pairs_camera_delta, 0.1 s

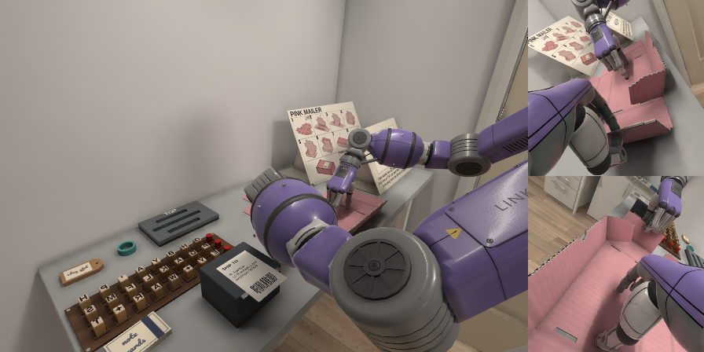R 238 106 854, 2 93 37, -69 28 -67, 46, tips 15 6 125, 15 90 126, 6 44 73, -10 40 65. L 79 146 687, 6 85 52, -44 49 -76, 0, tips 17 -32 107, 20 -47 107, 7 -44 67, -10 -41 59. Base. Camera 449, 1 -92 -39

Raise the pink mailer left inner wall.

R: position x=+4 y=+13 z=+6 rotation rx=-0.4 ry=+0.1 rz=-0.6 grip=+7 thumb thumb_x=-1 thumb_y=-4 thumb_z=-1 index index_x=+0 index_y=+4 index_z=+0 middle middle_x=+0 middle_y=+0 middle_z=-1 ring ring_x=+0 ring_y=+0 ring_z=+0 | L: position x=+6 y=-21 z=+1 rotation rx=-4.8 ry=-1.0 rz=+2.3 thumb thumb_x=+1 thumb_y=-6 thumb_z=-5 index index_x=+2 index_y=+10 index_z=-7 middle middle_x=+0 middle_y=+0 middle_z=-3 ring ring_x=+0 ring_y=-1 ring_z=-2 | base forward=+0 left=+0 turn_left=+0.0
